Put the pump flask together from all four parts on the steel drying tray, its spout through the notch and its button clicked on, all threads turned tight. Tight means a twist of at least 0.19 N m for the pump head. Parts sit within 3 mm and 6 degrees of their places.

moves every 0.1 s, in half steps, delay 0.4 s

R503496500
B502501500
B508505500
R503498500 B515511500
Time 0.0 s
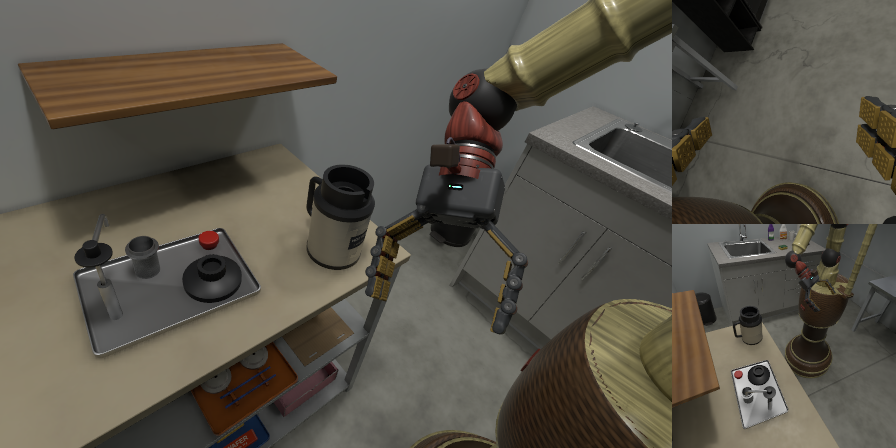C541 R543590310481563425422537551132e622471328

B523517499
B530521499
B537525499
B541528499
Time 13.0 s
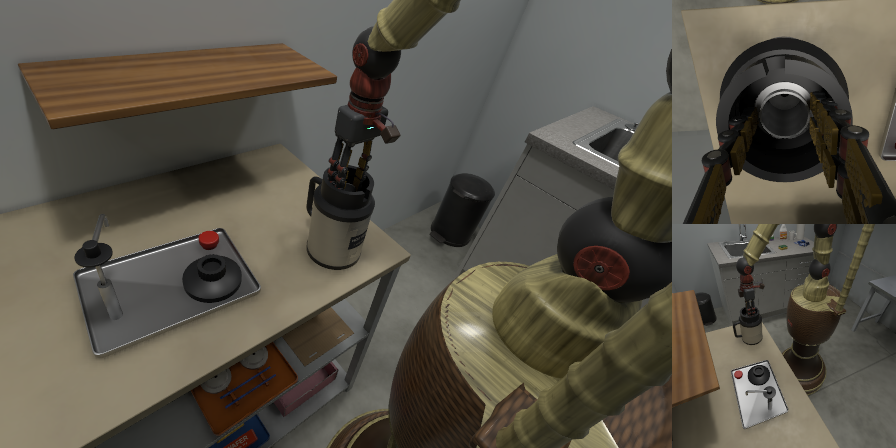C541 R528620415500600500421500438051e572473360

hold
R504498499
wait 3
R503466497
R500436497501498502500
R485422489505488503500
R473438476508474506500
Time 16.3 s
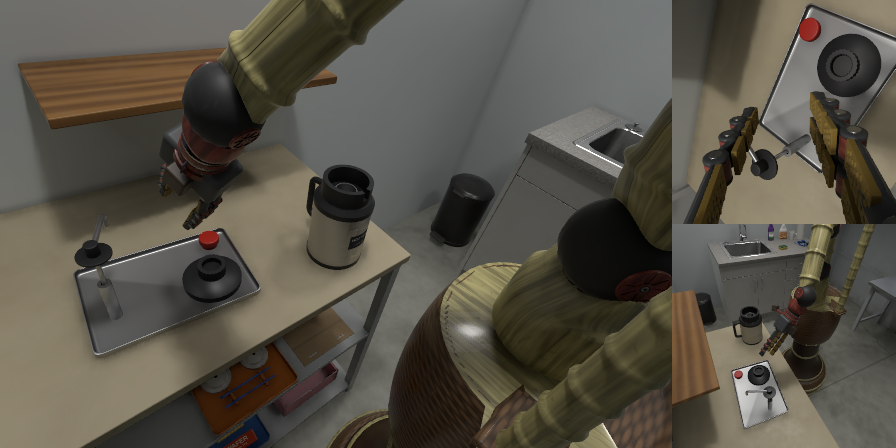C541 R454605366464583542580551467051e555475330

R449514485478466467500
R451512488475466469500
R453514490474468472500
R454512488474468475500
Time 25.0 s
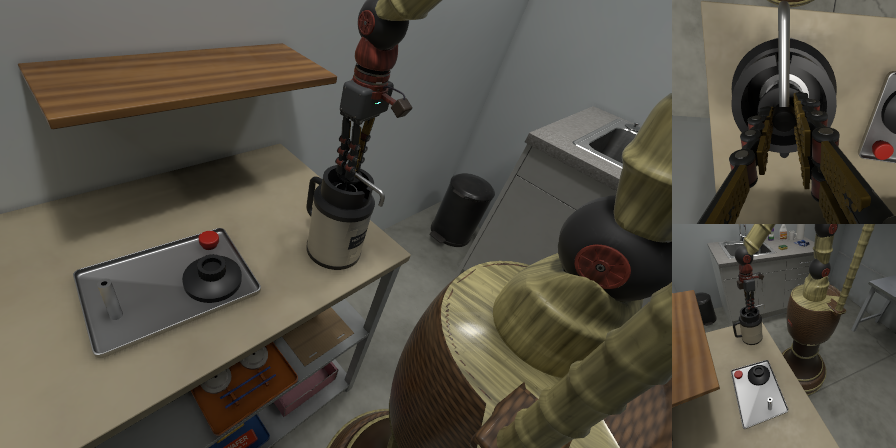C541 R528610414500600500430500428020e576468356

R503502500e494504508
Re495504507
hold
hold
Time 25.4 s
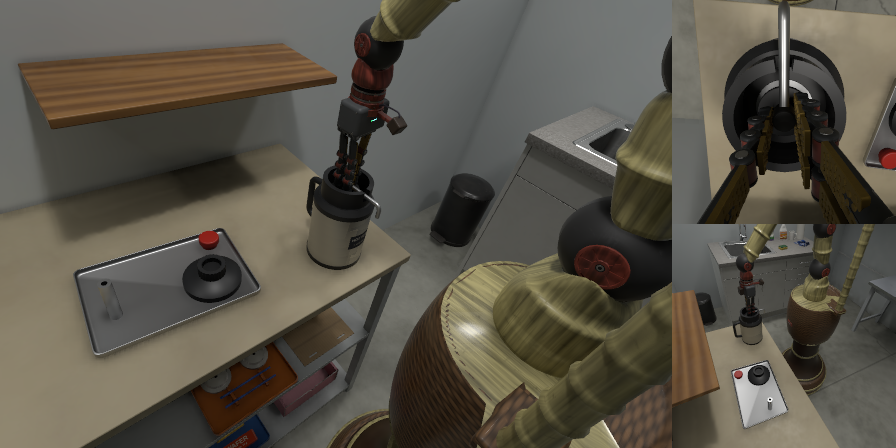C541 R528617414500600500430500428020e573470359

R503498500
hold
hold
hold
R503498500500500500510
R503498500500500500509
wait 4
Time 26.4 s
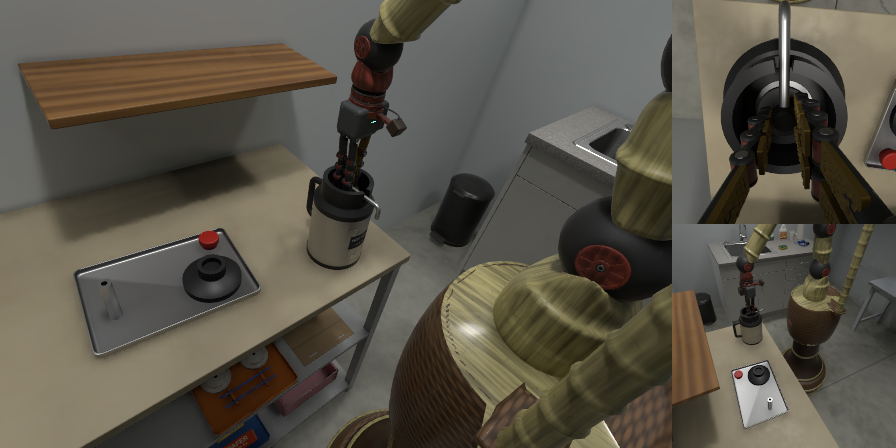C541 R528617414500600500430500428020e573470360

hold
hold
R503464497500498500540
R499434496500496503540
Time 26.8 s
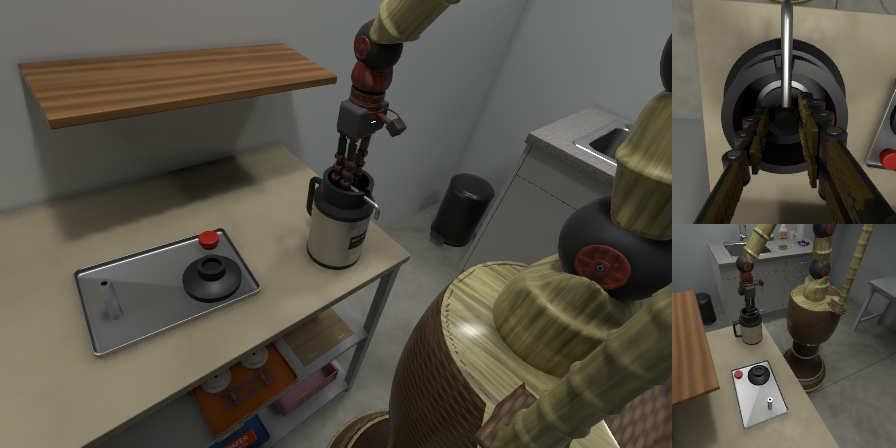C541 R528617414500600500430500428029e573470360

R480426488497484515540
R461450475493472526540
R443470469492462535540
R434484467493458539540
R433492462496456542534
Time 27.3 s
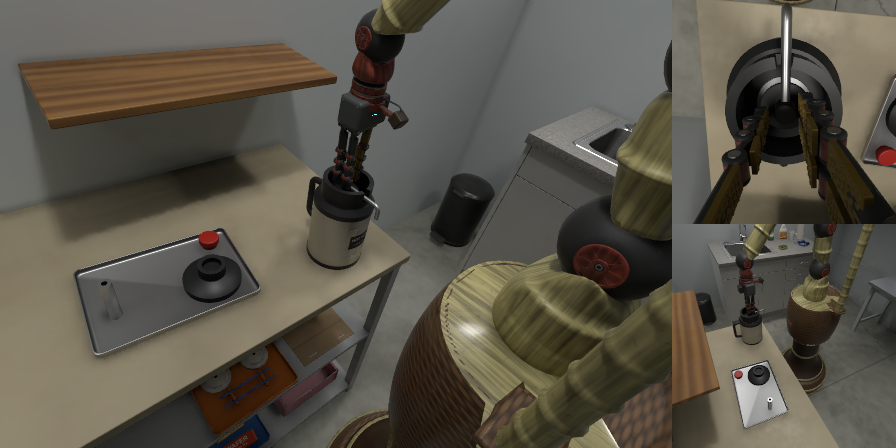C541 R527611414500600501431500428029e576468356

R434494464500456544500
R435502462504454543500
R435514462509452542500
R437534464515450537500
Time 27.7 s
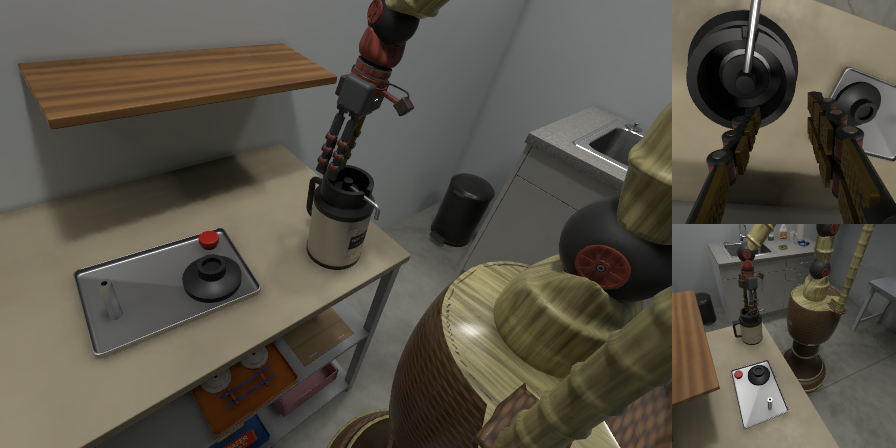C541 R517604409479598494451484414051e580466352

R441550469521448532500
R449570469526448525500
R452582470531448519500
R448584468534450503500
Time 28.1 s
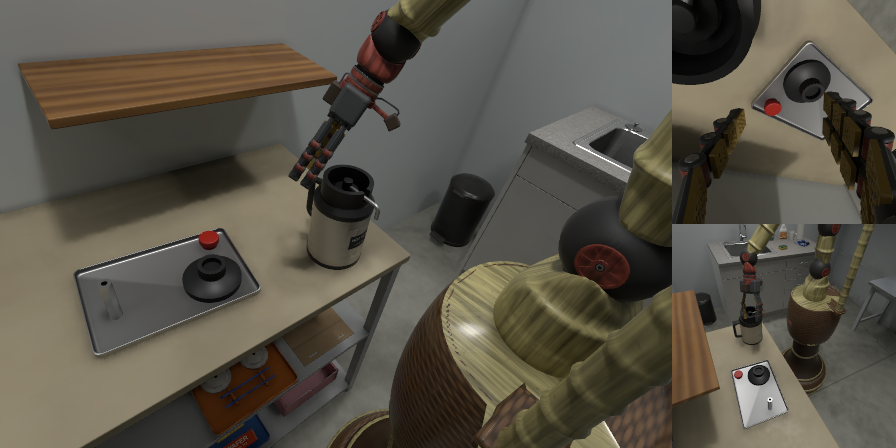C541 R503605401456589486486477404077e579469354

R439580467535452486500
R435568465532458473500
R434558467529464469500
R436550467526468468500
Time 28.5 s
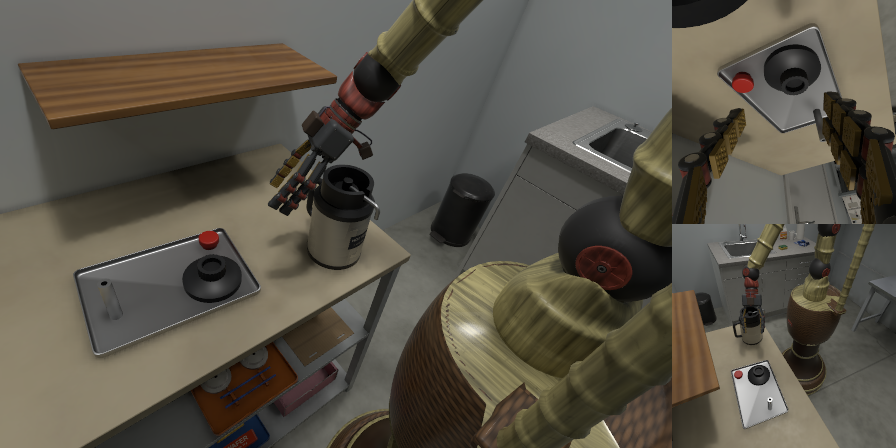C541 R491618395447583482524494403077e571478360

R436548467523468468500
R438546468522468467500
R442546470519468466500
R457548479514474473500
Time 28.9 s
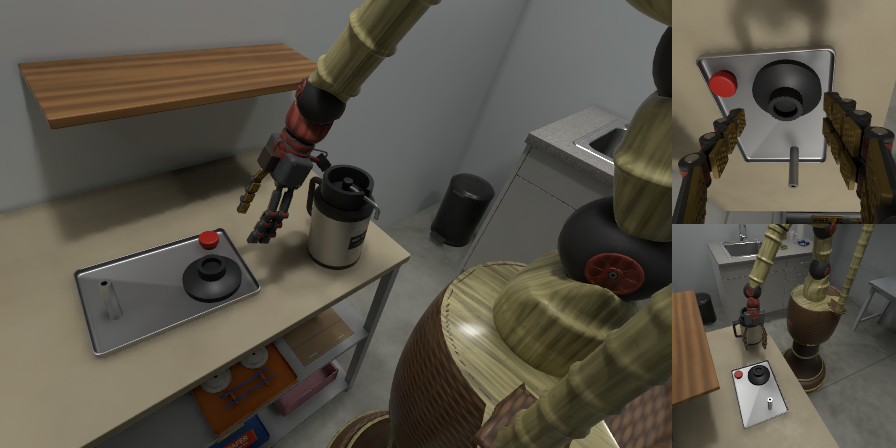C541 R478633389466593487552508415077e553484361

R473544486510482481500
R489526493505492491500
hold
R503496500
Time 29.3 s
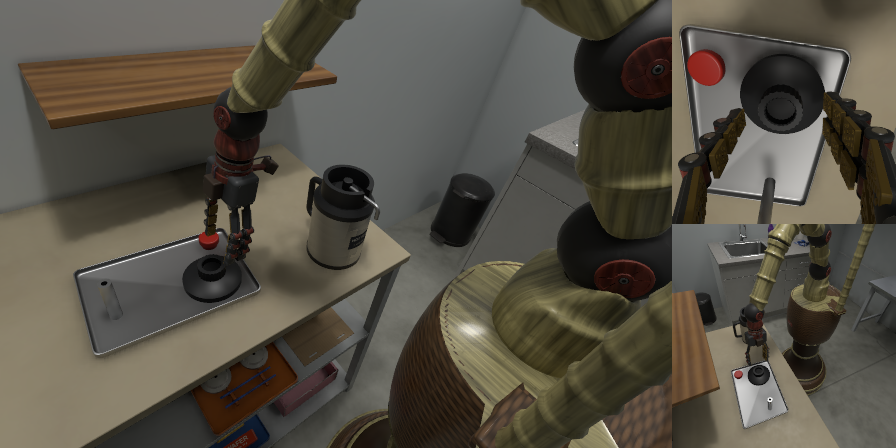C541 R465643383491599496572504430077e532492358

hold
hold
R502514499
R502528499
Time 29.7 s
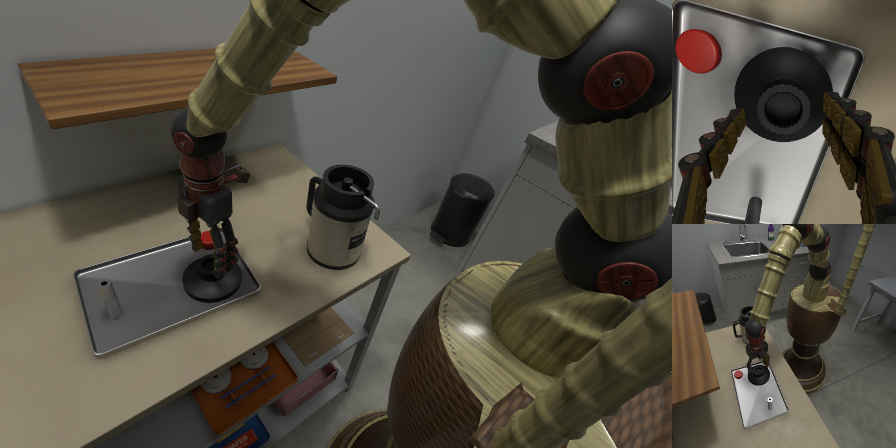C541 R461650381500600500577500437077e524499356

R504536499
R503530500
R504516499
R504504499
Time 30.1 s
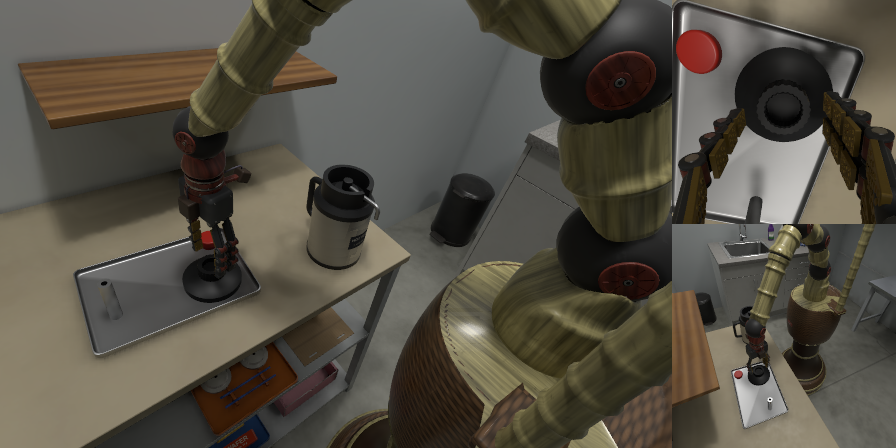C541 R461651381500600500577500437077e524500357

hold
hold
hold
R503498500500498500468
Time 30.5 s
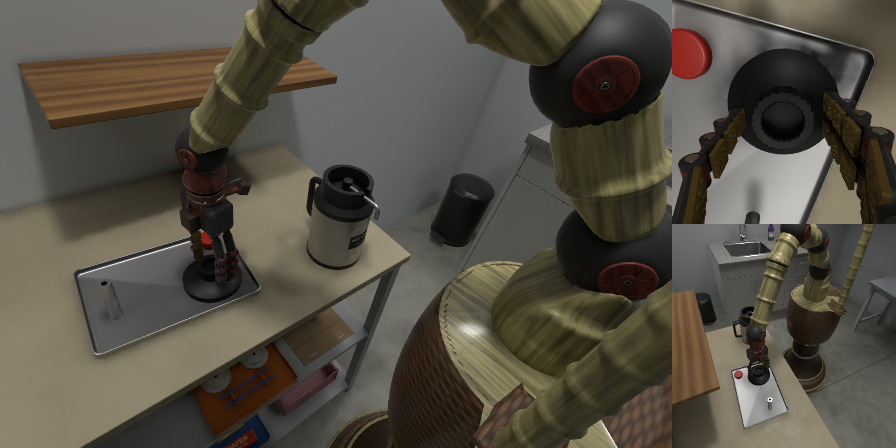C541 R461658381500600500577500437077e521504358

hold
R503496500
hold
hold
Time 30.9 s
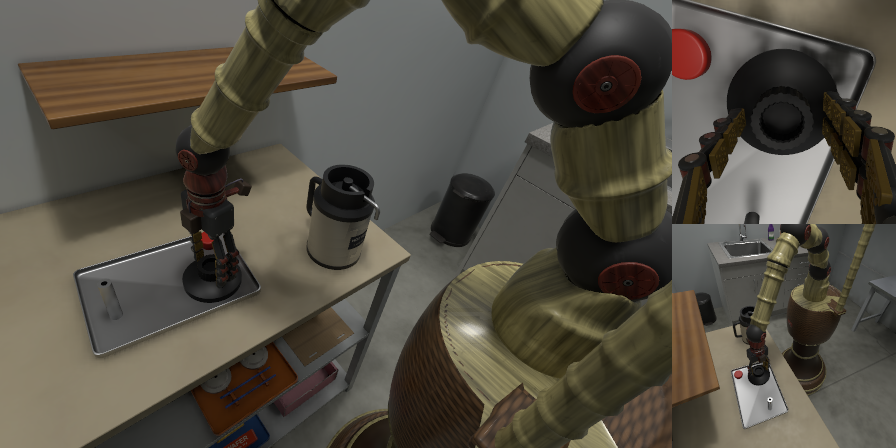C541 R461657381500600500577500437077e521504358

hold
hold
hold
hold
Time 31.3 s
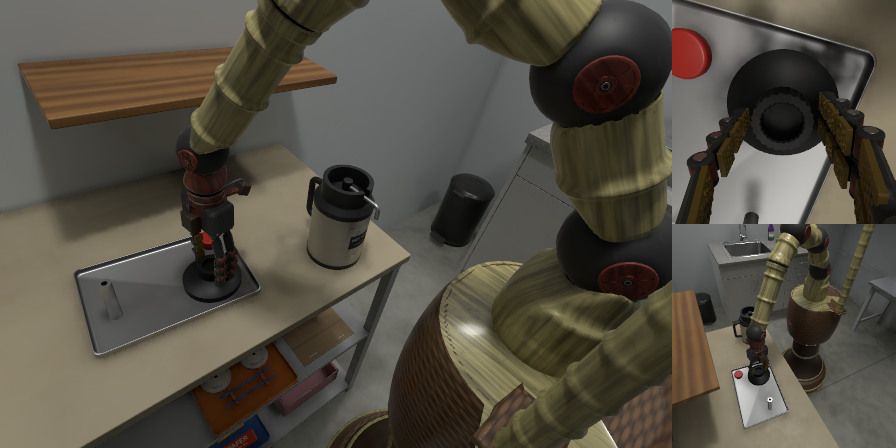C541 R461657381500600500578500437064e521504358

hold
R503480500
R503450500
R509420505500494503500
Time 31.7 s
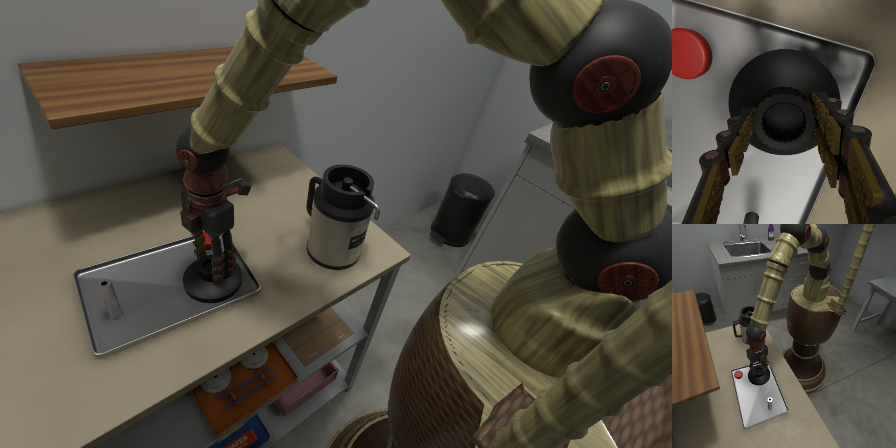C541 R461657381500600500578500437055e521504358

R525402511500486500500
R541398518500474500500
R552396525500464500500
R561398530500458500500
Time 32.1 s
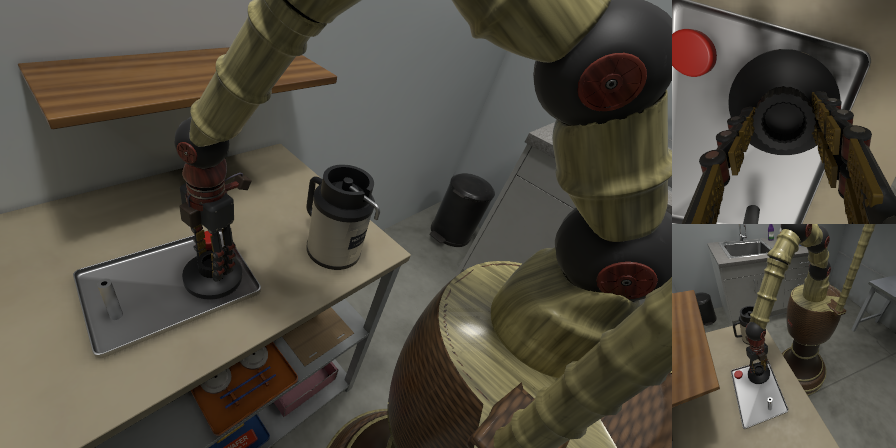C541 R461652381500600500578500437055e523502357

R565398532500458497500
R566398533500456497500
R569402534502456499500
R575408537502454499500
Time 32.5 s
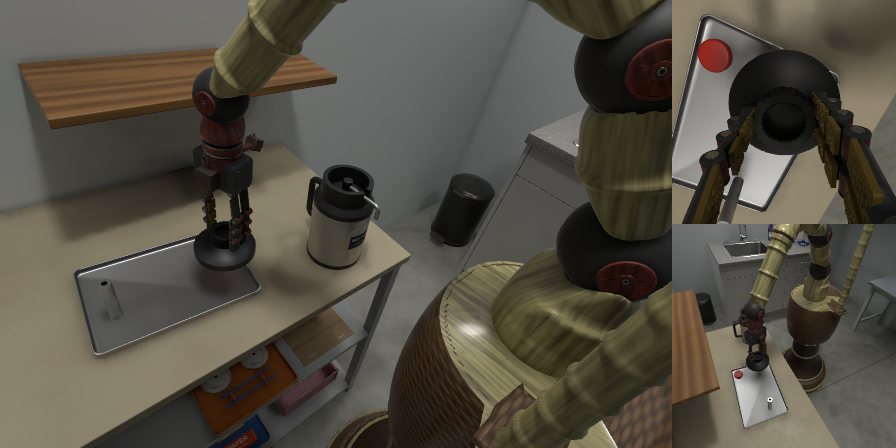C541 R469633385499600500589501454055e535488355

R584418540502454499500
R591426544500454497500
R597438549500454497500
R602450551500454497500
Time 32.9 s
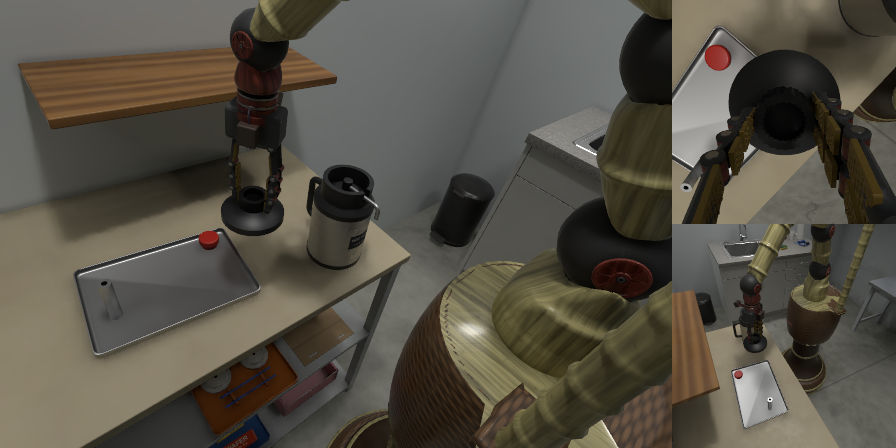C541 R483613391499600500598501482055e551476353

R604462551502454499500
R595472546502460499500
R579480539503468497500
R553490526502478496500
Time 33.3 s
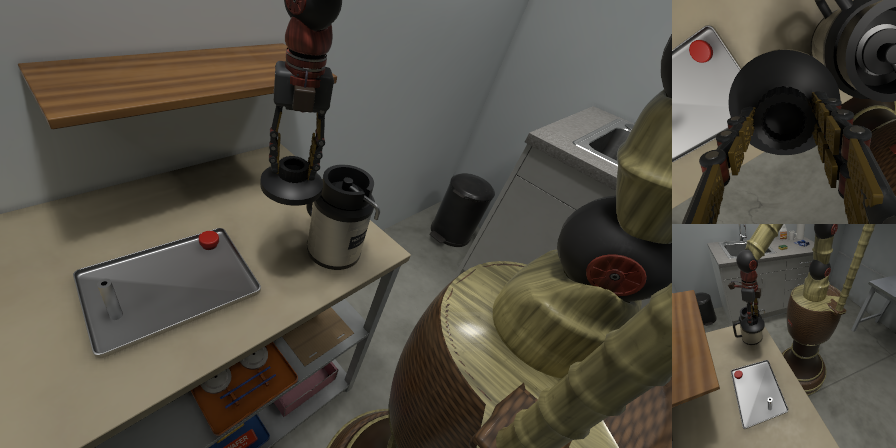C541 R500600400499600500599501514055e567468350

R526494512
R508498504
hold
hold
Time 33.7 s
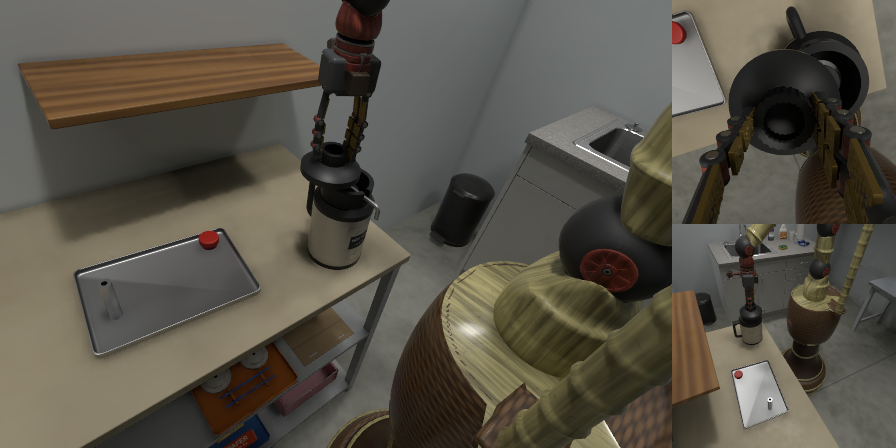C541 R518595408499600500592501538055e578465348

R528506516
R553518529
R553528529
R534530519501500502500
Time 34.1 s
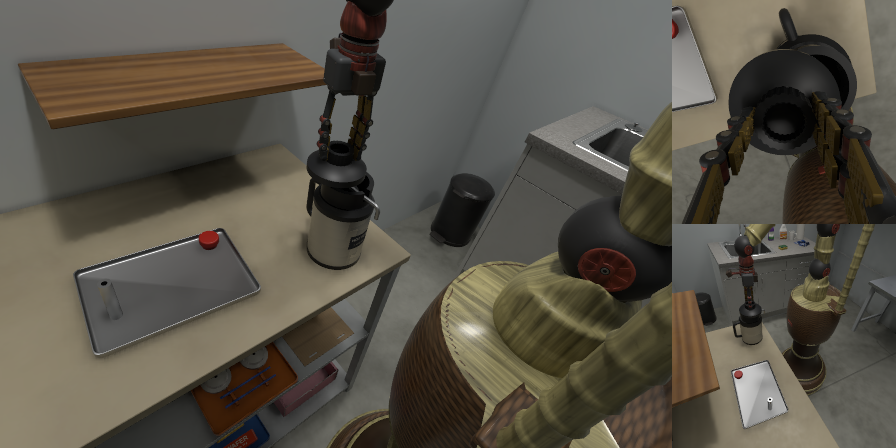C541 R519595409500600500591499541055e579465348

R514528507
R504524499
R500512497
hold
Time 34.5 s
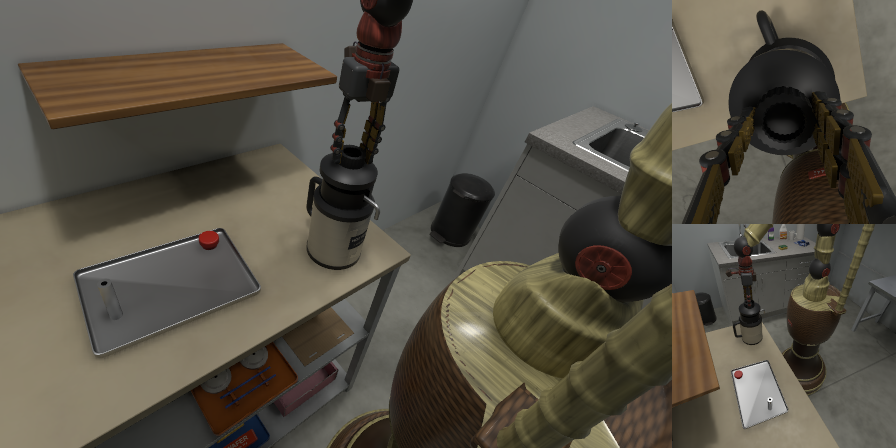C541 R527600414500600500591500541055e580465350

R503502497
hold
hold
R503502497500520500500
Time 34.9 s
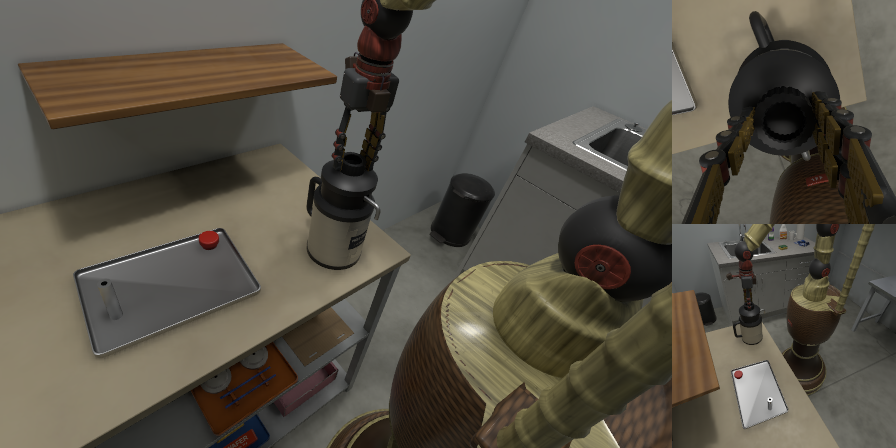C541 R528604414500600501591500541055e579466352

R503502497498554501500
R503502497498580501500
R503502497498592501500
R503504497498594501500
R503502497498594501500
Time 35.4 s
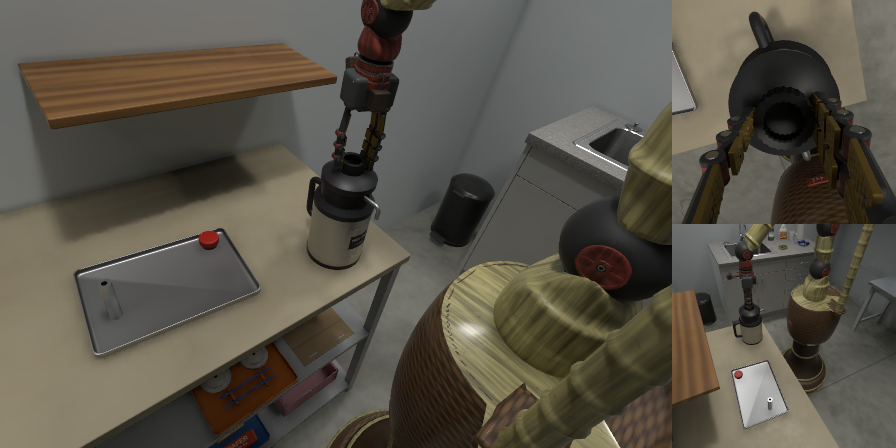C541 R528604414500600501593500537055e579466352

R504502499497592503500
R504502499498592504500
R504504499500594503500
R503504497501594502500
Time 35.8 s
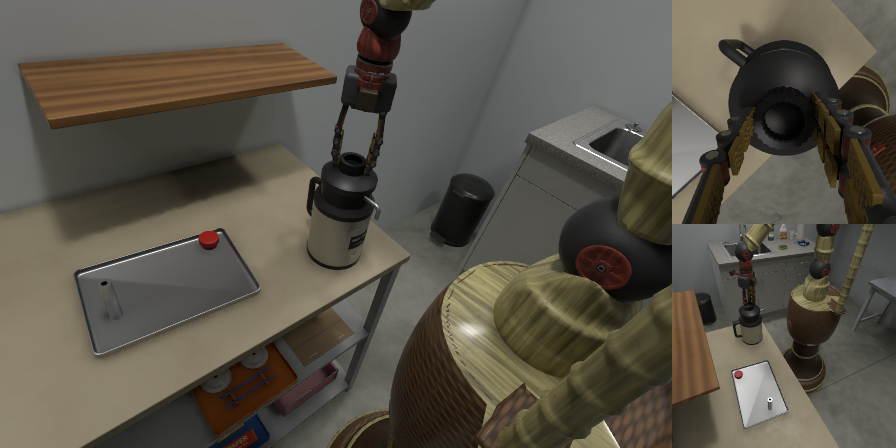C541 R528604414500600501598500480055e579467352

R504504499500594503500
R504502499500594503500
R504504499501594502500
R504504499500592500500
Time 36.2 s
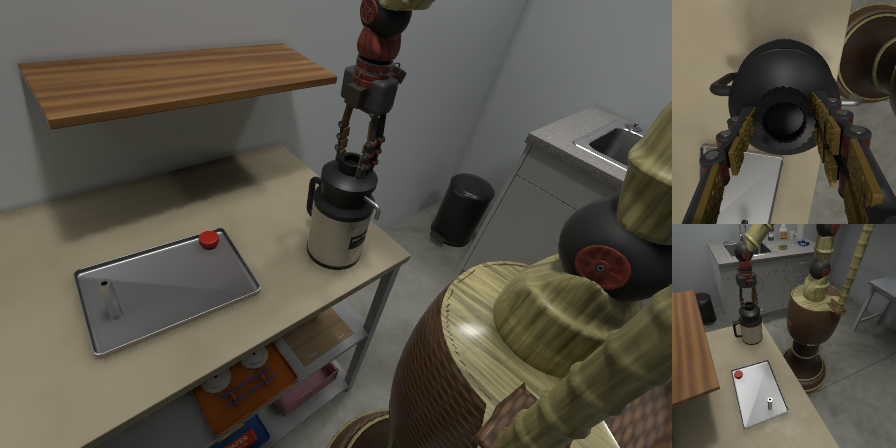C541 R528604414500600500567500425055e579467353

R504502499500592500500
R504502499500594500500
R504504499500594500500
R504504499500594503500
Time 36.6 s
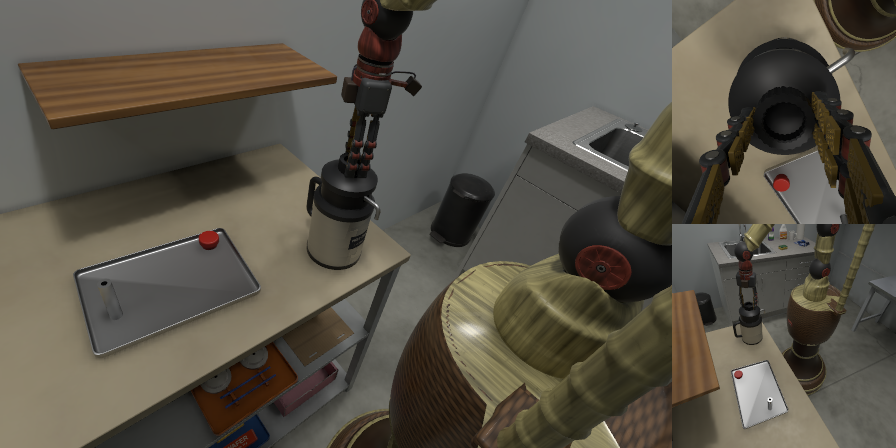C541 R528604414500600500509500400055e579467353

R504504499500594503500
R504504499498594501500
R504504499498592501500
R504504499498592501500
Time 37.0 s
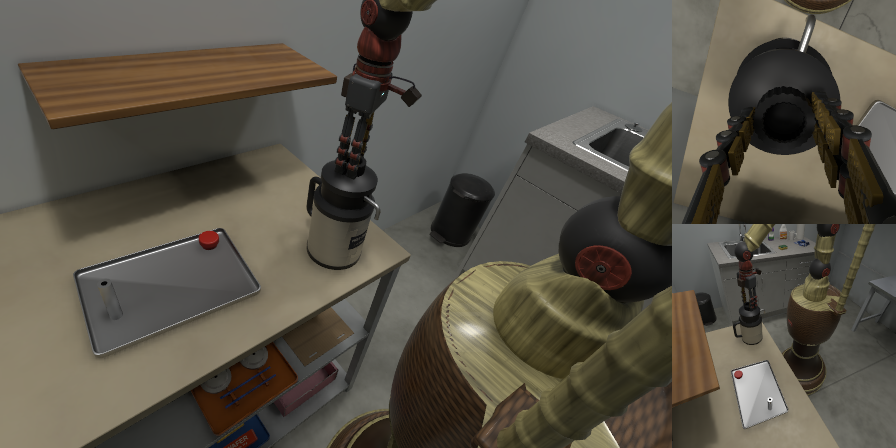C541 R528604414500600500447500415055e579467353

R504502499500594503500
R504504499500594503500
R504504499500594503500
R504504499498594504500
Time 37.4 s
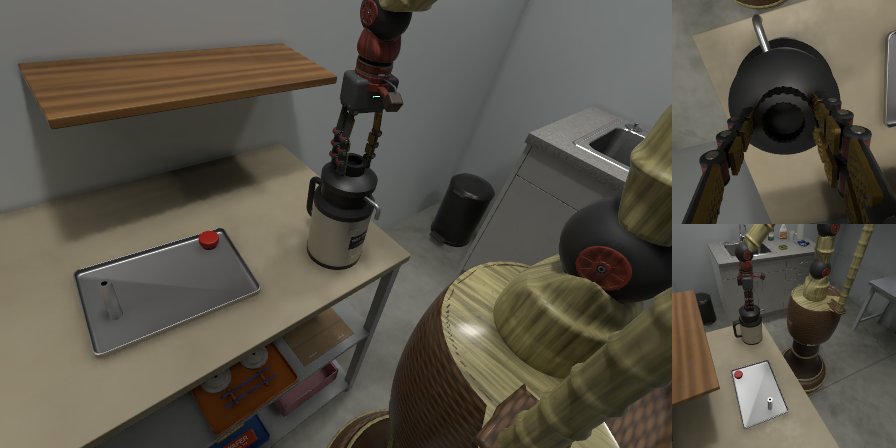C541 R528604414500600501407501463055e579467353

R503502497498594504500
R503502497500592503500
R503502497501592502500
R503504497501594502500
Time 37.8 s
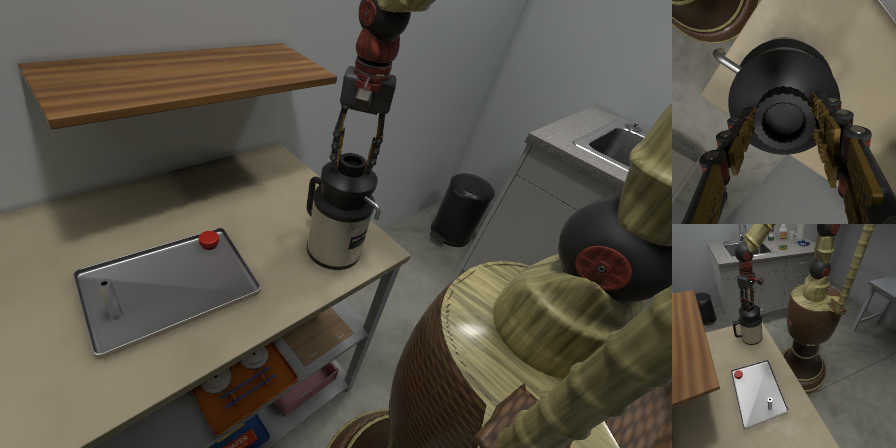C541 R528605414501600501403501526055e579467353

R503504497501594502500
R503502497501594502500
R503502497501594502500
R503502497501594502500
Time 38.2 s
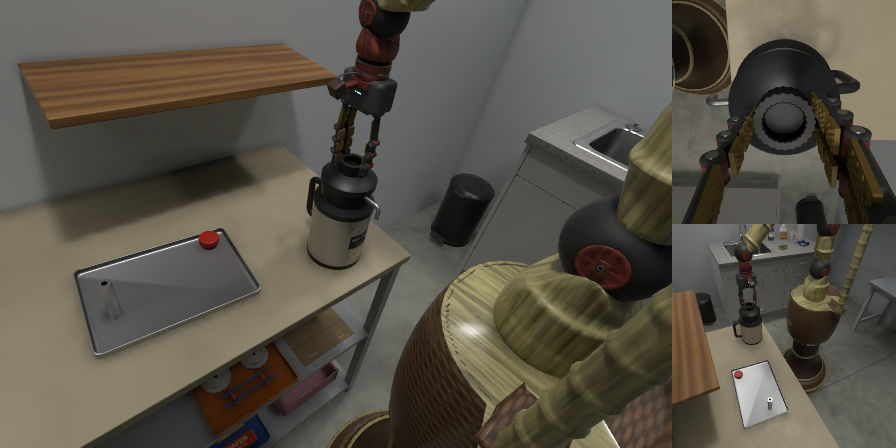C541 R528605414501600500432501573055e579467353

R503502497501594502500
R503502497501594502500
R503502497501584502500
R503502497501554502500
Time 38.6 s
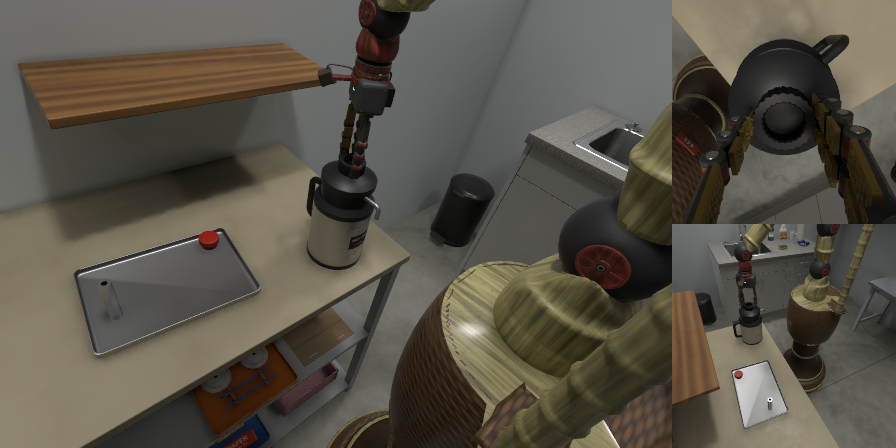C541 R528605414501600500497500600055e578467353

hold
hold
R503496500
hold
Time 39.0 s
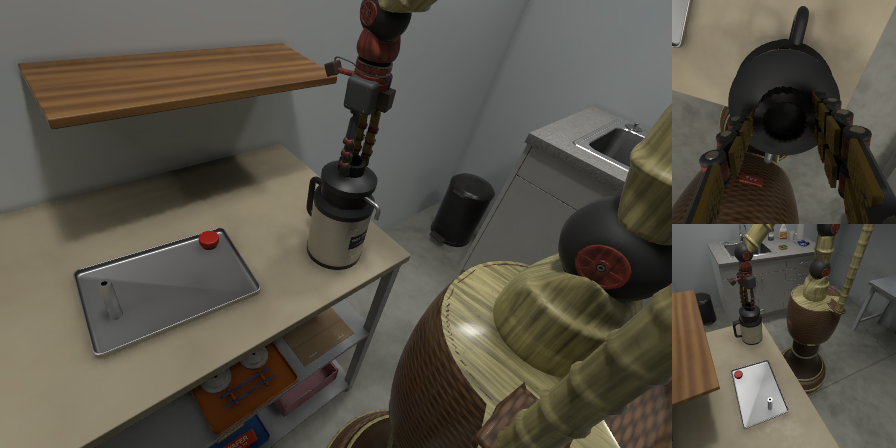C541 R528605414500600500556500583055e579467353

hold
hold
hold
R502498499500500500513
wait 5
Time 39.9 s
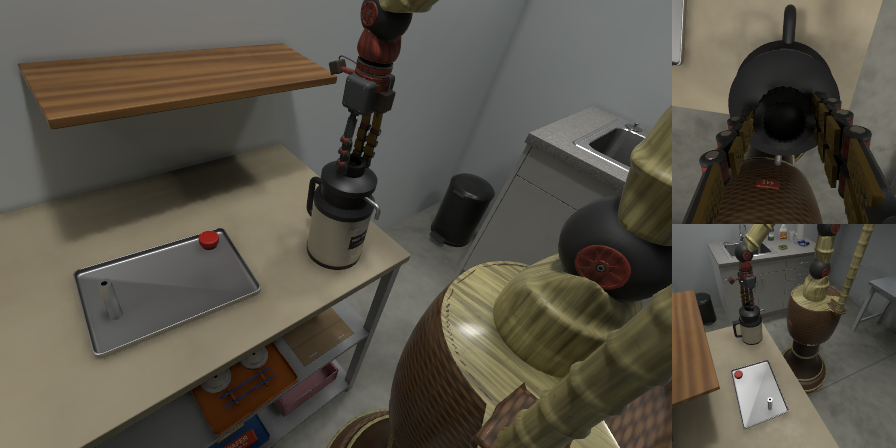C541 R528605414499600500564500577055e579467353

hold
R504496499
R504498499500480500500
R504500499502438499500
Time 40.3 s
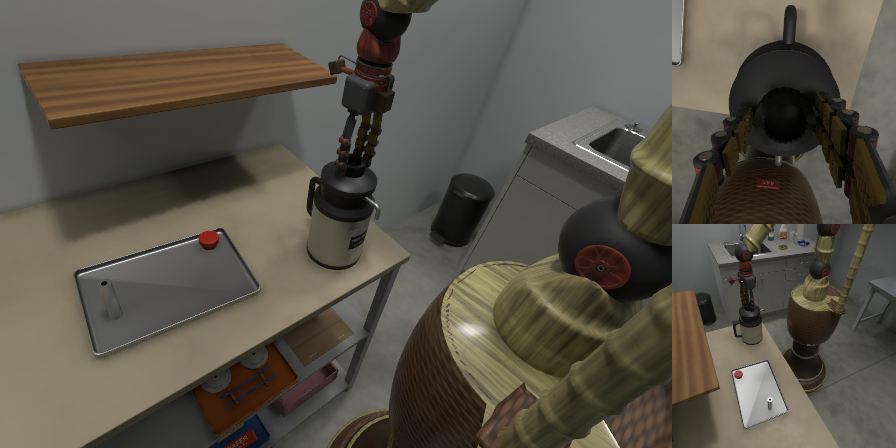C541 R527605414500600500564500577066e579467353

R504500499502402499500
R504498499500386500500
R504496499500384500500
R504496499500384500500
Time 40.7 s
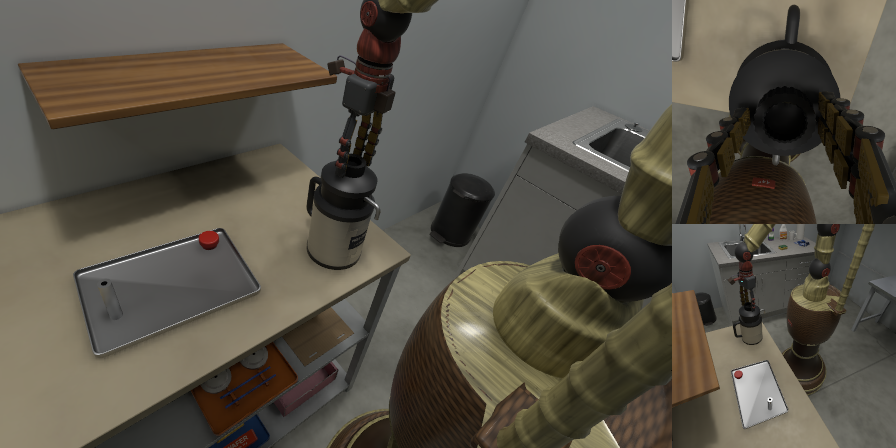C541 R528605414500600500557500582068e579467353

R504496499502384499500
R503496500502384499500
R503496500502382499500
R503496500500382500500
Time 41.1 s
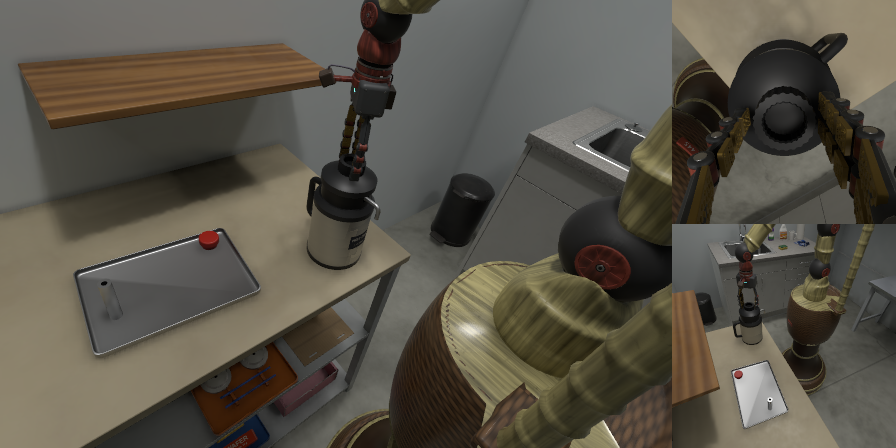C541 R528605414500600500482499598068e579467353

R504498499500384500500
R503498500500384500500
R503496500502384499500
R502496499502384499500
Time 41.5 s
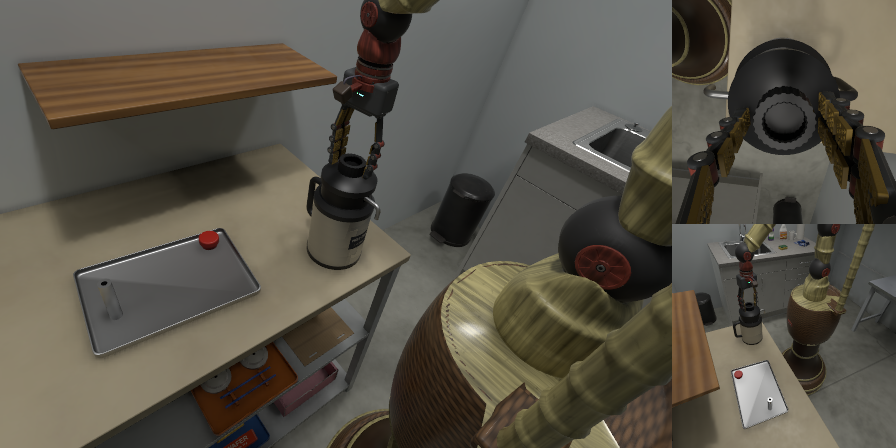C541 R528605414500600501423499563068e579467352

R502496499502384499500
R503498500500384500500
R503496500500384500500
R503498500502384499500
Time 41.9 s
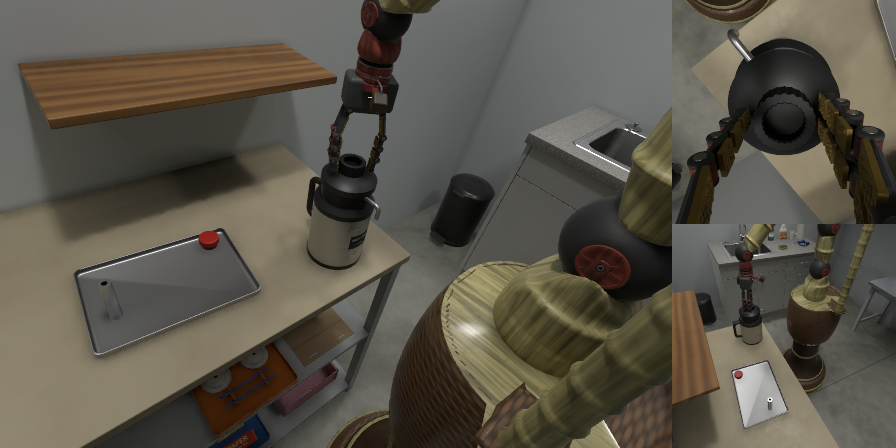C541 R528605414500600501403500478068e579468352

R503496500502382499500
R503496500502382499500
R503496500500404500500
R503498500500446500500
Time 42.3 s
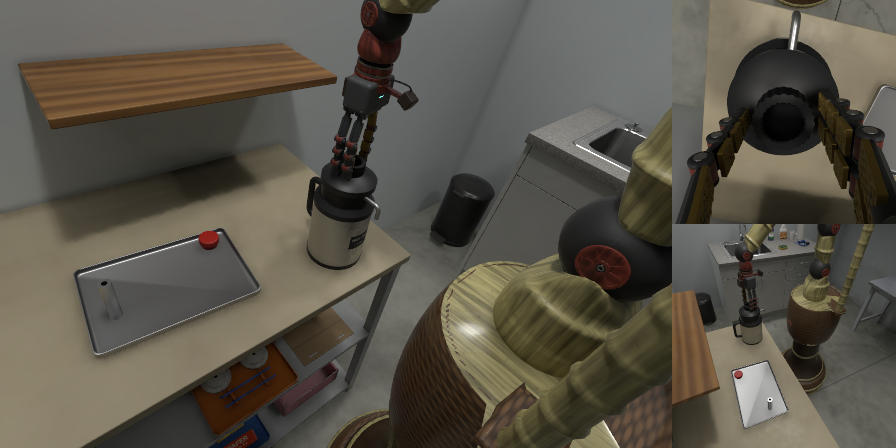C541 R528605414500600500449500414068e579468352

hold
hold
hold
R503496497500502500476
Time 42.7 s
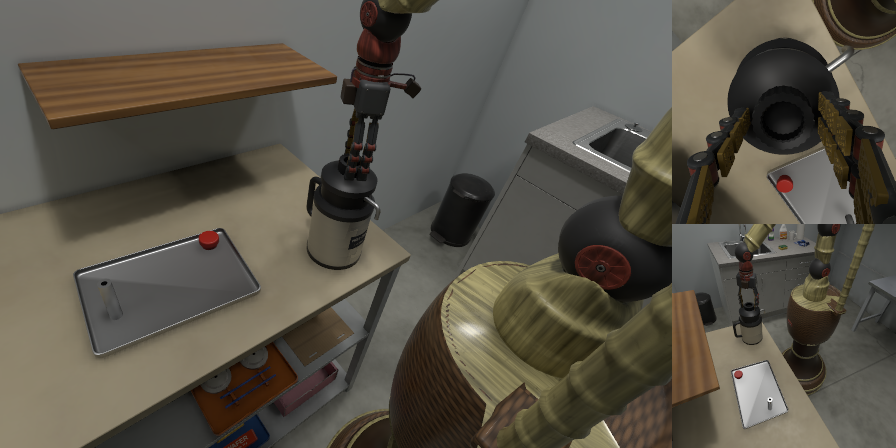C541 R528605414500600500518500402068e579468352

hold
hold
R503498500
hold
hold
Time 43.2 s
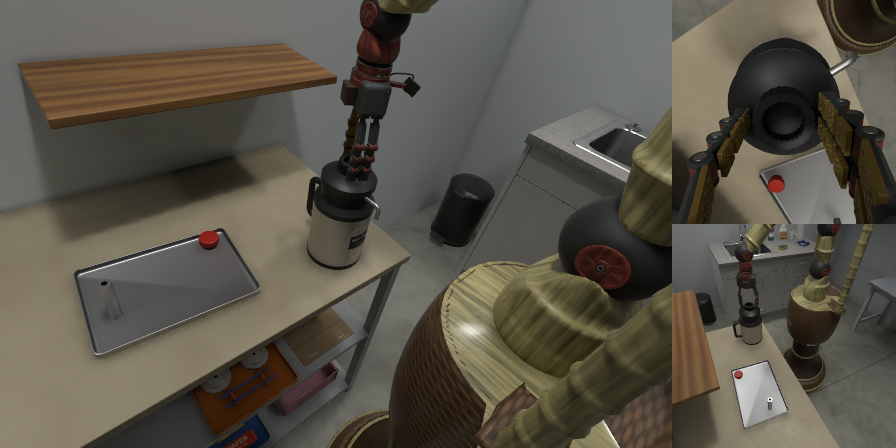C541 R528605414500600500521500402068e579468352

hold
R503502497
R503508497
R503512497
